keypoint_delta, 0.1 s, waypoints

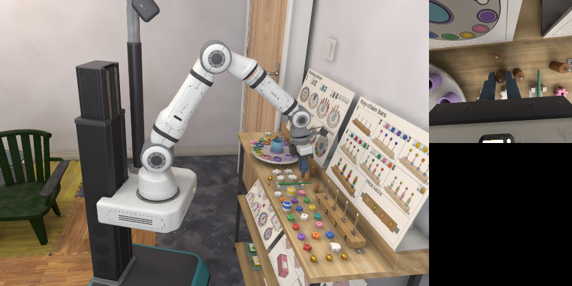R 360 621 1160, 21 98 3, 12 0 -99, 17. Base. Camera 655, 1 41 91, 100 -2 0

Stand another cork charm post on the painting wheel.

R500504500499500497499500506 B500500500
